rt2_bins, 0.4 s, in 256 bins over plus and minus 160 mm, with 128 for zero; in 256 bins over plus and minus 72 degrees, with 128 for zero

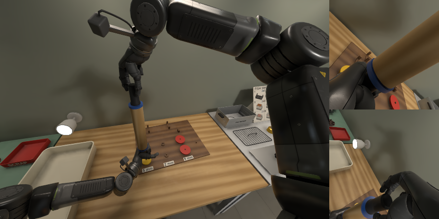R 445 -6 478, -5 1 -100, 87 49 -4, 44, tips 15 17 124, 24 76 125, 6 76 125, -10 40 62, -21 39 56. L 449 -65 122, 26 -96 -8, -95 -27 14, 5, tips -12 -15 119, 20 -36 71, 6 -35 70, -9 -31 66, -20 -30 63. Base. Head -15 36. Camera 80 -23 647, 78 -21 -59, -26 -97 0

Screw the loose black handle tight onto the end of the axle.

0 128 127 128 130 125 204 139 128 128 128 128 128 128 128 128 128 128 128 130 128 128 129 128 128 128 128 128 128 237 128 128 128 128 128 128 128 128 128 128 128 128 128 128 128 128 128 128 128 128
